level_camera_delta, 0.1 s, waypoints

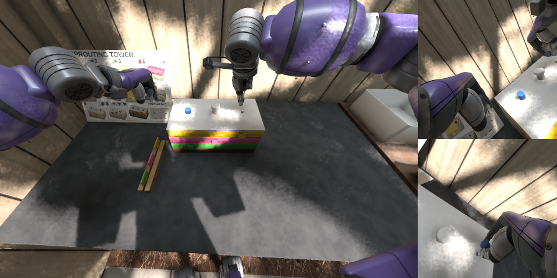R 111 289 410, 19 98 -9, 20 5 98, 7, tips 15 31 124, 16 61 125, 7 44 63, -10 42 56. L -173 270 388, 18 94 29, -27 33 -91, 0, tips 21 -44 80, 17 -48 125, 6 -44 74, -10 -40 66. Base. Camera 479, 0 78 63, 100 0 0

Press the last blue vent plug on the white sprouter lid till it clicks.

R503495498501498515493t502516494i502483494m500500500r500500500 L501500500500500500500t500500500i500501500m500500501r500500500
